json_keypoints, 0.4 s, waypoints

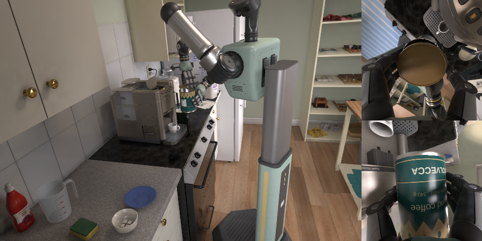R 439 71 261, 11 91 -41, -99 11 0, 92, tips 0 -55 145, 23 53 147, 0 55 146, -23 53 147. L 441 66 366, -12 7 -99, 89 -44 -13, 101, tips 0 60 146, 23 -54 147, 0 -58 146, -23 -54 147. Base. Camera -552 1174 790, 64 -65 -41, -74 -67 -9
{"right": {"points": [426.5, -38.1, 309.7, 495.1, 64.3, 261.1, 383.6, 77.1, 260.6], "thumb": [0.0, -55.3, 144.9], "index": [23.0, 53.4, 146.6], "middle": [0.0, 54.6, 146.3], "ring": [-23.0, 52.6, 146.6]}, "left": {"points": [455.3, 58.0, 485.3, 495.1, 39.5, 358.2, 387.6, 93.0, 374.5], "thumb": [0.0, 60.5, 145.5], "index": [23.0, -54.1, 147.5], "middle": [0.0, -58.4, 146.5], "ring": [-23.0, -54.0, 147.1]}, "base": [0.0, 0.0, 0.000]}

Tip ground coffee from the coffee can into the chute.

{"right": {"points": [426.4, -39.2, 310.0, 487.6, 64.1, 261.5, 390.8, 75.2, 261.0], "thumb": [0.0, -16.9, 140.0], "index": [23.0, 31.1, 145.8], "middle": [0.0, 32.2, 145.6], "ring": [-23.0, 29.2, 145.5]}, "left": {"points": [467.7, 57.1, 471.5, 493.2, 46.2, 343.3, 400.3, 92.4, 364.6], "thumb": [0.0, 23.3, 143.6], "index": [23.0, -37.1, 147.5], "middle": [0.0, -34.2, 146.6], "ring": [-23.0, -35.1, 147.1]}, "base": [0.0, 0.1, 0.000]}
